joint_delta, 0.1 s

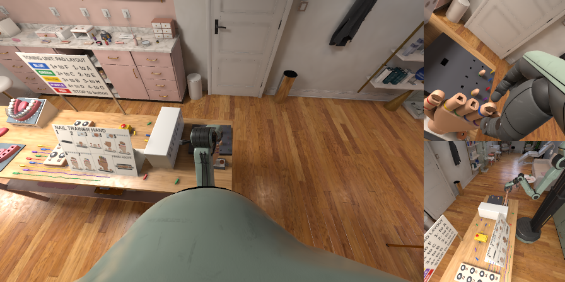R joints 2 6 134 -16 -103 3, 532 -60 1078, -1 -15 -99, 96 -28 3, 17, tips 19 31 148, 20 82 150, 8 52 85, -14 49 78. Torso joints 752. Base. Head -6 55. Camera 101 -7 1722, 57 -6 -82, -10 -99 0

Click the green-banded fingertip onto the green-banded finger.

R511535511512462465495t500505500i500497500m500500503r500500501 B500500500 E499500
